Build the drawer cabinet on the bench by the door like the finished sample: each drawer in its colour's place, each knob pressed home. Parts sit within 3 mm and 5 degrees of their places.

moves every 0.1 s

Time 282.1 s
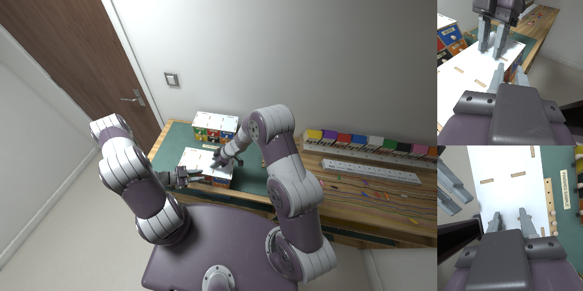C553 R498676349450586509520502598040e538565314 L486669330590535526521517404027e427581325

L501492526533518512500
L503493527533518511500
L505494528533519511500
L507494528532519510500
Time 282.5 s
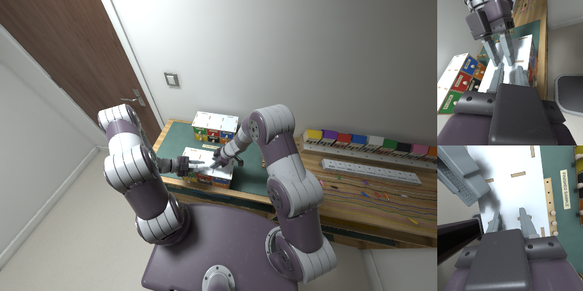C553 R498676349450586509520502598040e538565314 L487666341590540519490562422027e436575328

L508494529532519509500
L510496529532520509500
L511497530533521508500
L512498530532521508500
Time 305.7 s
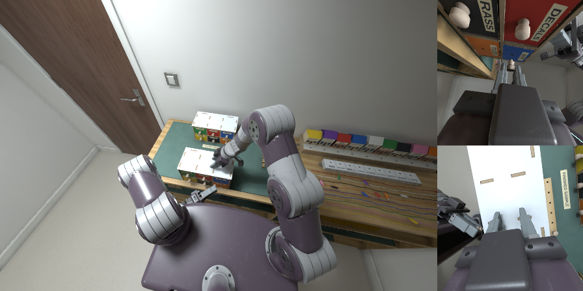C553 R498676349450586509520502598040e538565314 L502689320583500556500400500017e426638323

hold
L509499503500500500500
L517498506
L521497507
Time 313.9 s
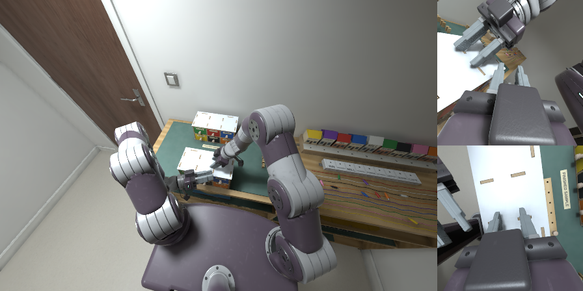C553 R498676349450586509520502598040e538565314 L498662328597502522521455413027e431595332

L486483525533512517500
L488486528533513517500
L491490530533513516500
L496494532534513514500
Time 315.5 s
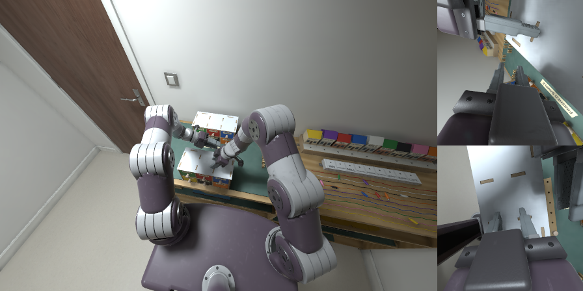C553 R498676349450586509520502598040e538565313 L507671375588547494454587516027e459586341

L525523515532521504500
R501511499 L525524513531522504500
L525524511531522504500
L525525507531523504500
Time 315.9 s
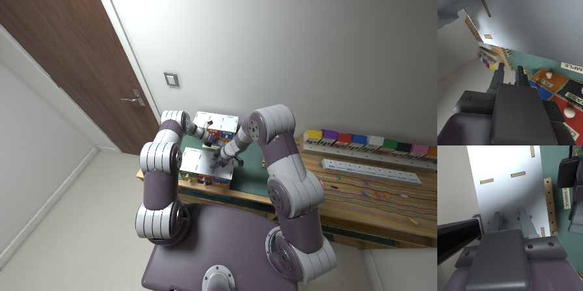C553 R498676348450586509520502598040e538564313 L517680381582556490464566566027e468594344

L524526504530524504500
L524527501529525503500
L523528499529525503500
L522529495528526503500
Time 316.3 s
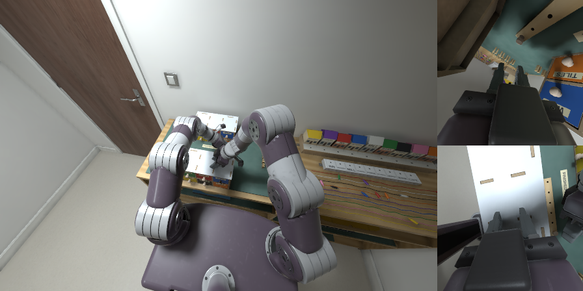C553 R498676348450586509520502598040e537565313 L527691382575565487492528596027e477602344

L522530493528527502500
L516522494521520502500
L507510497509509501500
L501502499
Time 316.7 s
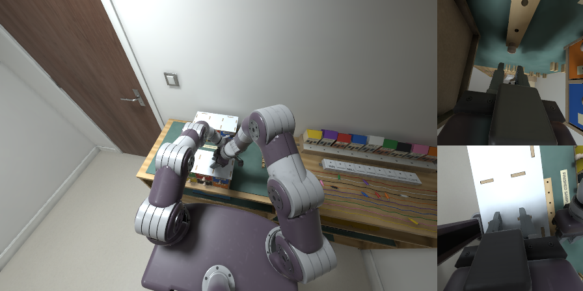C553 R498676349450586509520502598040e537565313 L533700380570570486520500598027e482608343

hold
L500500500500499500500
hold
L500503499
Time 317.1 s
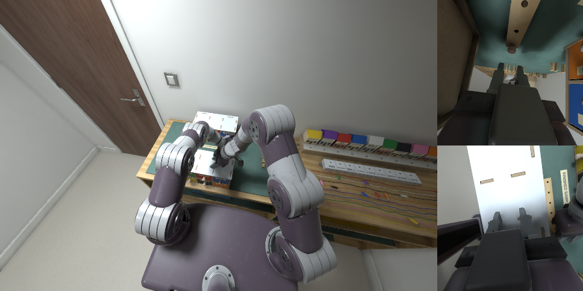C553 R498676349450586509520502598040e537565313 L533700380570570486520500598027e482608343

L499512499
L498520499
L498521499
L499516499
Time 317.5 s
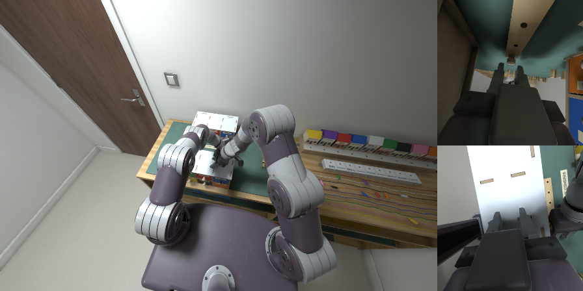C553 R498676348450586509520502598040e537565313 L532707379570570486520500598027e482614343

L499508500
hold
hold
L501500500500500500473
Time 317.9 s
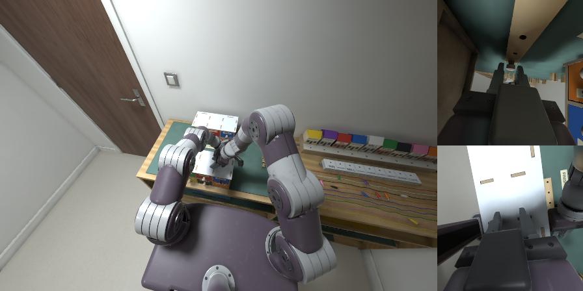C553 R498676349450586509520502598040e537565313 L532709379570570486520500598027e482616343

hold
hold
hold
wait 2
L500492500
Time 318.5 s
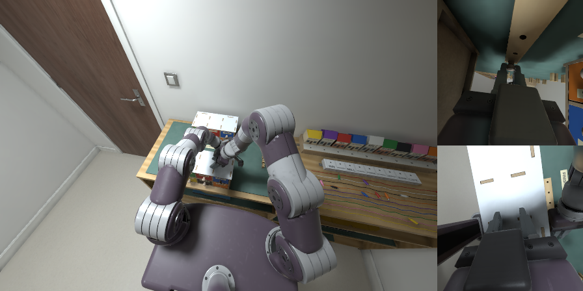C553 R498676349450586509520502598040e537565313 L532709379570570486520500598017e482616343

L499484500
L495476501496496500500
L489469501491491499500
L479461500485486498500
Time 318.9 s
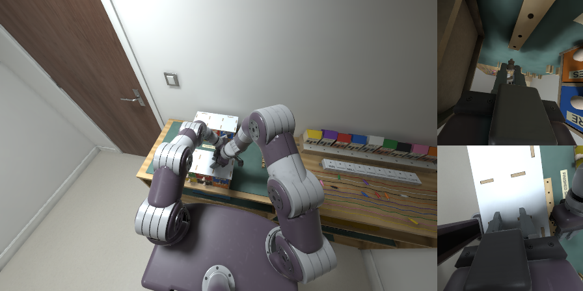C553 R498676349449586509520502598040e537565313 L528697380572569487510507599017e480607343

L472456498480481498500
L467454494476478496500
L466455491475477495500
L464457487474476494500
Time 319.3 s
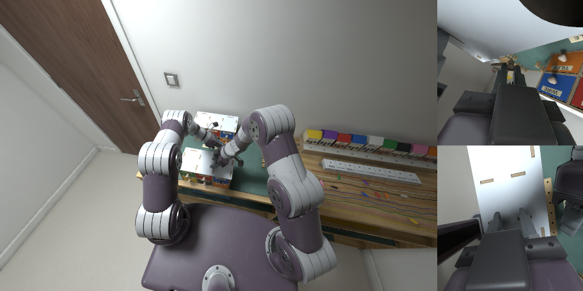C553 R498676349450586509520502598040e537565313 L515678377579560491480540590017e469591341

L463459485474475493500
L462461484473474492500
L463463483473474491500
L464464481471474490500
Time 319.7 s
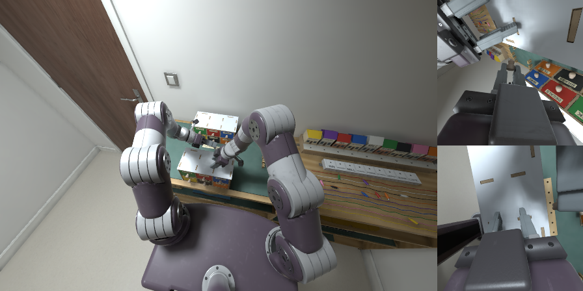C553 R498676349450586509520502598040e538565313 L499662370587549503458572556017e457577334

L467467478470475490500
L473473473468478490500
L479478467467481489500
L485485462465484489500
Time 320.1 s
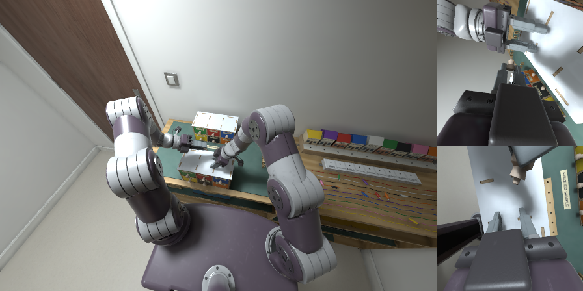C553 R498676349450586509520502598040e538565314 L488651358591539511461592504017e447567325

L491492460465486488500
L493497461464486487500
L494500465465486486500
L497504469465486485500
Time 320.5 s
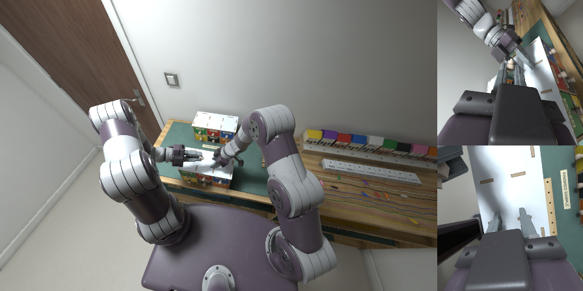C553 R498676349450586509520502598040e538565314 L485650342595527514483586452017e439567320

L500508473465486485500
L504510477466486485500
L507512479466486485500
L509514481466487485500
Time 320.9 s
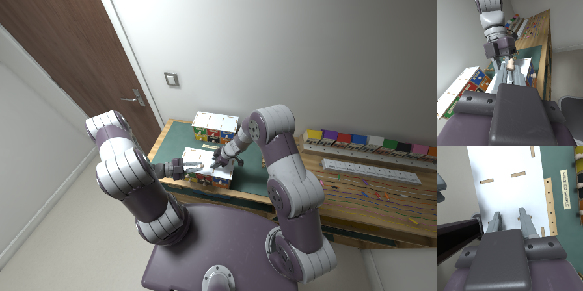C553 R499676349450586509520502598040e538565313 L487654332596514524514552415017e430576320

L510515484466487485500
L510517486467487486500
L511519487467487486500
L511522489466487485500
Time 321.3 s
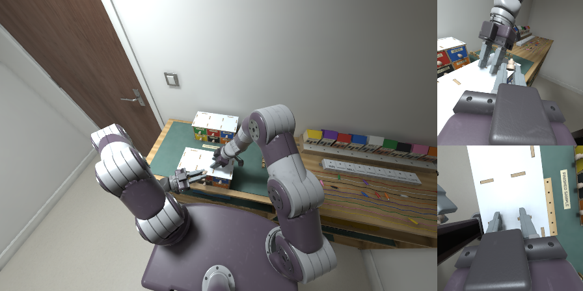C553 R499676349450586509520502598040e538565314 L491662326593508537537501407017e423590321

L511525491466488485500
L511530493466488485500
L511533494466489485500
L511538496466490484500
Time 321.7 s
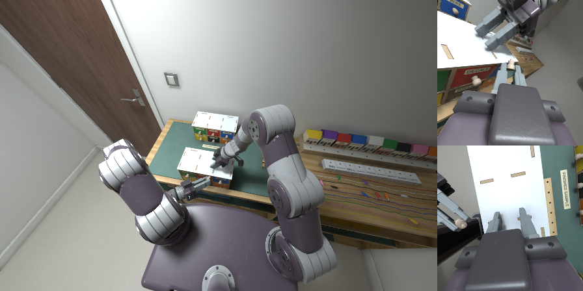C553 R499676349450586509520502598040e538565314 L495675323587507548545448427017e420609321

L511542497465490484500
L512546497465491485500
L513549495465491485500
L515551493465491485500
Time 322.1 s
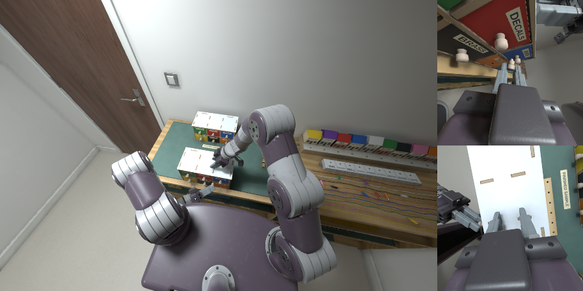C553 R499676349450586509520502598040e538565313 L500695321583513554533411469017e425630323

L514549492467492487500
L510532494479495492500
L504511498492498498500
hold
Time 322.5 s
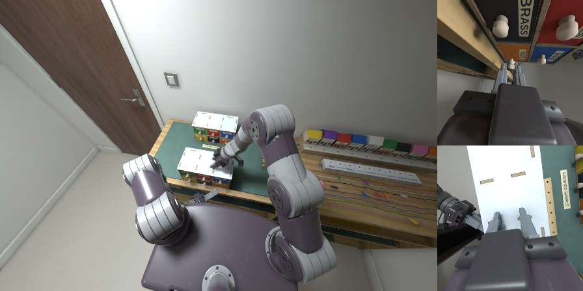C553 R498676349450586509520502598040e538565314 L503706320581518555525403495017e432642323

hold
L508501504
L515503507
L518504508
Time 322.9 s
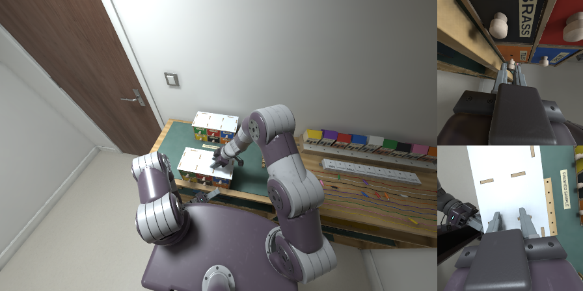C553 R498676349450586509520502598040e538565313 L507707321582518555525403495017e441642328

L517503507
L511501504
hold
hold
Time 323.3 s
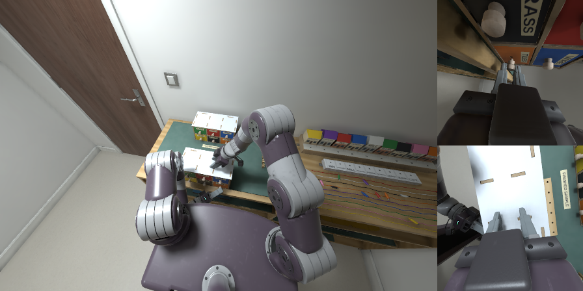C553 R498676349450586509520502598040e537565314 L510707323581519555526403495017e454643332

L500500501
hold
L501501502
L501501503
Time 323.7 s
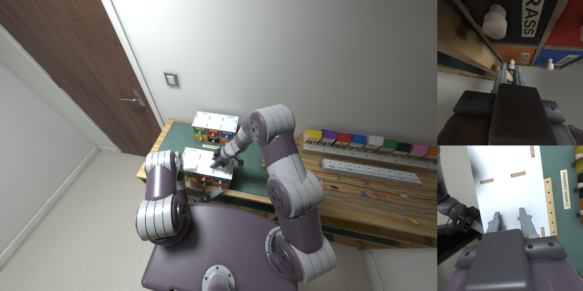C553 R498676349450586509520502598040e538565314 L510707323581518555525403495017e455643332

L502500504
L502500504
L501500503
L501500504
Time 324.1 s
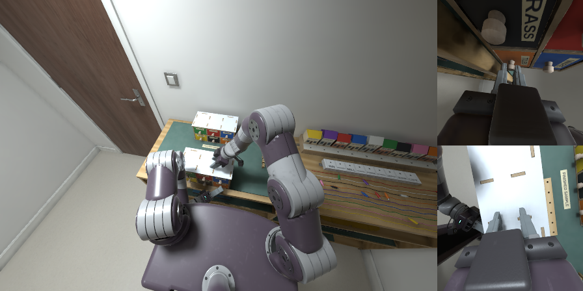C553 R498676349450586509520502598040e537565314 L510707324581519555526403495017e456642333

L501500503
L501500503
L501500504
L501500501
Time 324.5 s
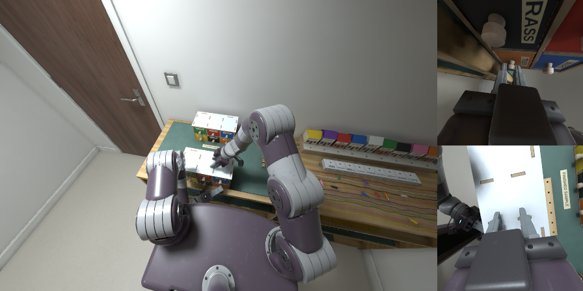C553 R499676349450586509520502598040e538565314 L510707325581519555525403495017e457642334

L501500500
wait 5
L501500502
L501500503
L502500504
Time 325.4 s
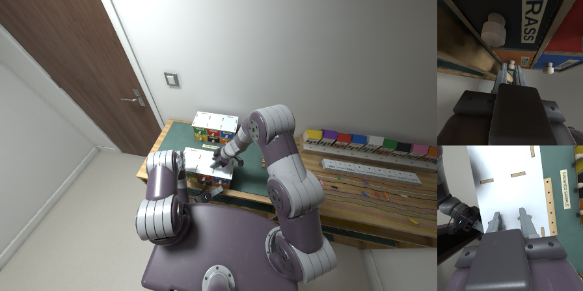C553 R498676349450586509520502598040e538565314 L510707325581519555525403495017e457642333

L502500505
L501500501
hold
hold
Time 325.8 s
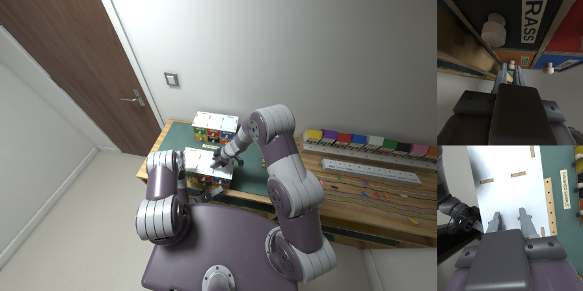C553 R498676349450586509520502598040e538565314 L510707325581519555526403495017e457642333

hold
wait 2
L501500501500500500511
hold
hold
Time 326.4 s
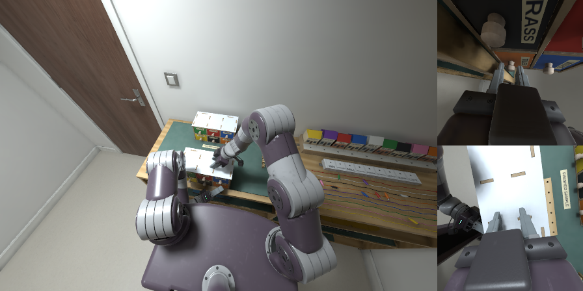C553 R498676349450586509520502598040e537565314 L510708325581518555525403495028e457642333

hold
L500500497
L498500489
L497500485
L498500490
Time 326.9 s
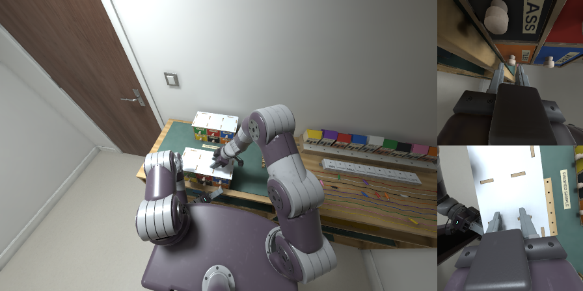C553 R498676349450586509520502598040e538565313 L509707321581518555525403495028e453644331

hold
hold
L501500501500500500473
hold
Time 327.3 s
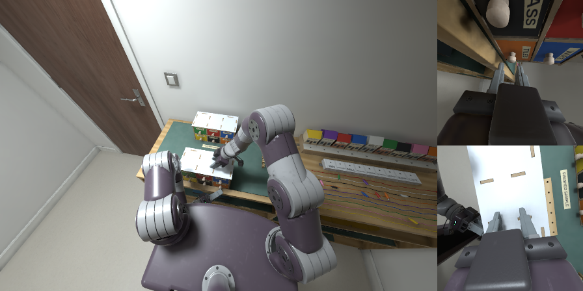C553 R498676349450586509520502598040e537565314 L509707320581518555525403495013e451644330

hold
hold
hold
L502500504
L503500508
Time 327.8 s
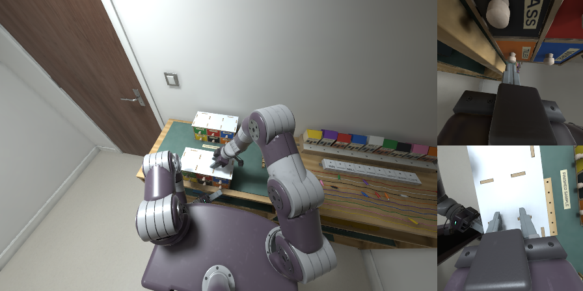C553 R498676349450586509520502598040e538565314 L509708321581518555525403495000e453644331

L503500511
L503500513
L502500514
R501512499 L501500512
